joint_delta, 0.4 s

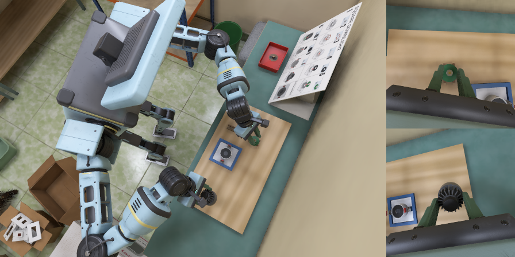R joints 121 72 -81 132 -111 86 -107, 483 -329 117, 46 -8 -88, -23 -97 -3, 50. L joints 111 9 -79 80 -124 73 43, 639 -51 55, 46 -25 -85, -48 -88 -1, 29. Torso joints 330. Base. Camera 530 -347 1025, -16 28 -95, 97 22 -10

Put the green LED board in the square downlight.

R500500500500500500500490 L487500493496489487502500 B500500500
